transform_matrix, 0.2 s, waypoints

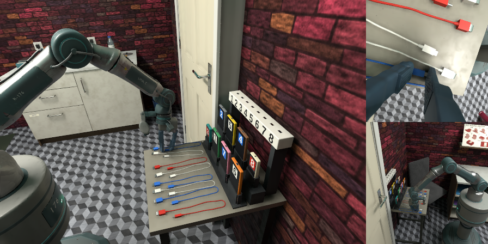R 600 167 754, -13 -16 -98, -99 3 13, 26. Base. Camera 559 -602 1360, 15 84 -52, 97 -22 -6
matrix: -0.007 -0.991 -0.135 0.600 -0.987 0.029 -0.158 0.167 0.160 0.132 -0.978 0.754; gripper: 0.026
base: 0.000 0.000 0.000

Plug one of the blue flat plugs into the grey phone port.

matrix: -0.006 -0.989 -0.147 0.598 -0.987 0.029 -0.158 0.167 0.161 0.144 -0.976 0.750; gripper: 0.023
